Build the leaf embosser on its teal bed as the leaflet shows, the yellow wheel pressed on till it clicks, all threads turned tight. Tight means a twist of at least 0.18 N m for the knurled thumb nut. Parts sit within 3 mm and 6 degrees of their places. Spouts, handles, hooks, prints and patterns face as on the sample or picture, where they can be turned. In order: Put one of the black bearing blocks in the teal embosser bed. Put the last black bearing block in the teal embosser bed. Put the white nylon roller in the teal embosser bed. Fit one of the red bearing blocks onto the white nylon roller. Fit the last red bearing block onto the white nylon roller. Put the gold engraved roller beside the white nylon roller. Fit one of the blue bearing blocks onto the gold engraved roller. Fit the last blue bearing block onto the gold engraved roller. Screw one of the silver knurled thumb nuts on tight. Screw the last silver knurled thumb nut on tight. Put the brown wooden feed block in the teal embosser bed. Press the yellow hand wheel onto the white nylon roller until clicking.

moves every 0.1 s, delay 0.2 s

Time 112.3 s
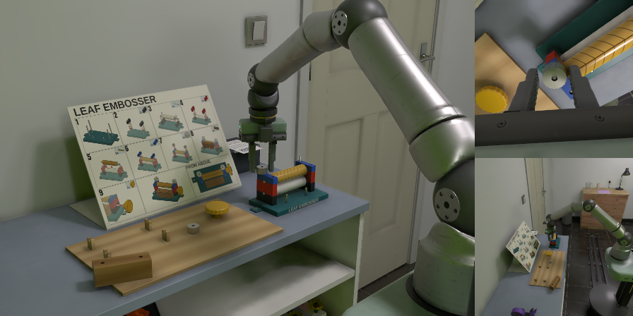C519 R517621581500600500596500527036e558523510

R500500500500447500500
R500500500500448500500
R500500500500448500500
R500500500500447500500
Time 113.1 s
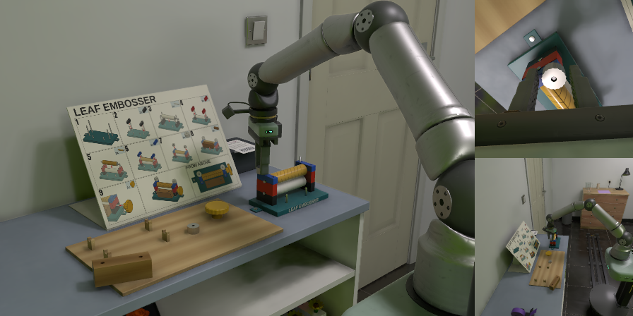C519 R517621581500600500467500594036e569526517

R500501500500449500500
R500501500500457500500
R499500499500466500500
R500500500500481500500
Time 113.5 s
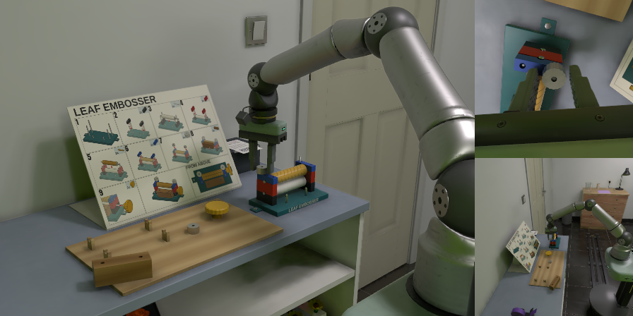C519 R517621581500600500406500534036e576530521

hold
hold
hold
hold
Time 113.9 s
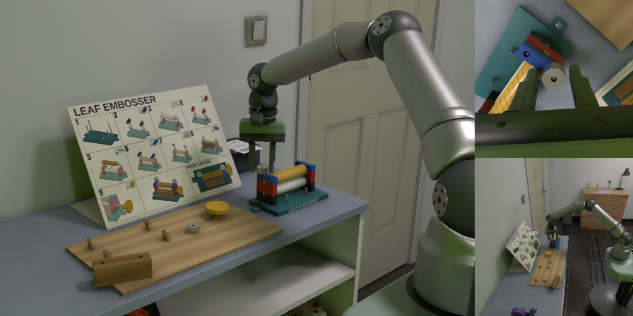C519 R517621581500600500401500510036e577531521

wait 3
R500500500500513500464
R500501500500527500500
R500500500500539500500
R500500500500547500500
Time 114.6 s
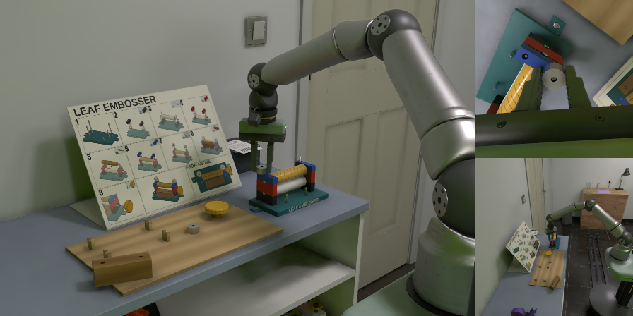C519 R517621581500600500403500525025e576530521

R500500500500550500500
R500500500500551500500
R500500500500552500500
R500500500500551500500
